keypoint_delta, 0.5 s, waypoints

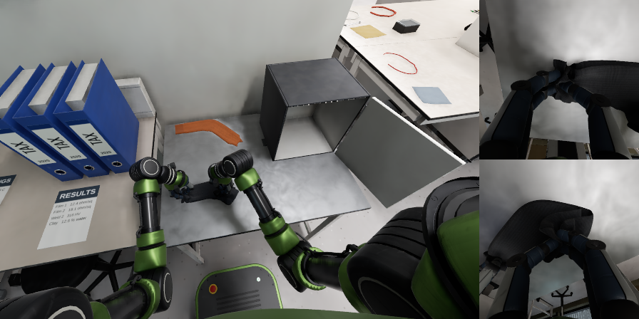R -70 722 356, 1 100 -1, 94 -1 -34, 0, tips 0 -9 144, 12 4 147, -12 4 146. L -239 757 350, 0 100 0, 96 0 27, 0, tips 0 8 144, 12 -6 147, -12 -7 146. Base. Head -10 55. Camera 1595, 0 82 57, 100 0 0

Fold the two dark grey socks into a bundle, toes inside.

R482523506493499501502499500t500530481i500474484m500474484 L500504500500499499500499499t500469480i500527484m500526485 B500500500
